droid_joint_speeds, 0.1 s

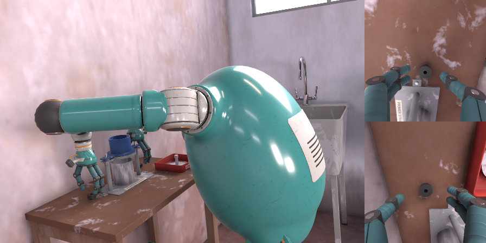R joints 93 50 -72 78 87 -83 -132, 581 -171 44, 1 2 -100, -100 0 -1, 86, tips 0 -52 145, 12 51 147, -12 51 147. L joints 101 58 -85 94 -88 76 59, 524 173 44, 0 1 -100, 100 2 0, 58, tips 0 38 145, 12 -37 147, -12 -37 147. Torso joints 432. Base. Camera -396 939 454, 53 -83 -17, -85 -52 -10

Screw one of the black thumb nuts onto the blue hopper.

[-0.09, -0.03, -0.03, -0.05, -0.06, 0.10, -0.04, 0.47, 0.000, 0.000, 0.000, 0.000, -0.029, 0.000, 0.000, -0.030, 0.000, -0.10, -0.07, -0.04, -0.05, -0.09, -0.10, 0.01, 0.70, 0.000, -0.030, 0.001, 0.000, 0.028, 0.001, 0.000, 0.028, 0.001, 0.000, 0.000, 0.000, 0.00]
